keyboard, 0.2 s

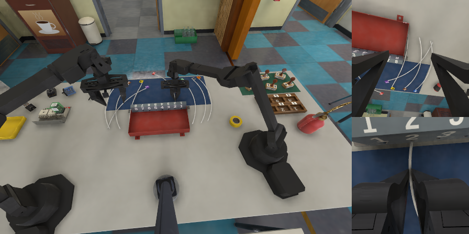R -5 633 560, 0 98 -19, -100 -1 -6, 2. L -245 441 373, -1 100 -2, -98 -1 -21, 66. Camera 654, 0 83 56, 100 0 0

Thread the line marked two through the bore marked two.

R> x2
